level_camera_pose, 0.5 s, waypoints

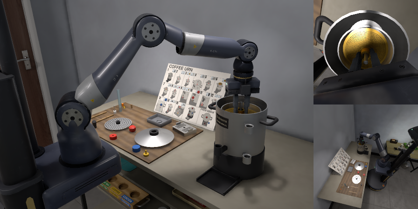R 287 435 967, -1 100 0, 100 1 1, 26. Base. Camera 1460, -2 38 93, 100 6 0
R572609492499600500600501501026 B500500500

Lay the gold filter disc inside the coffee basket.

R572615492500600500600500501020
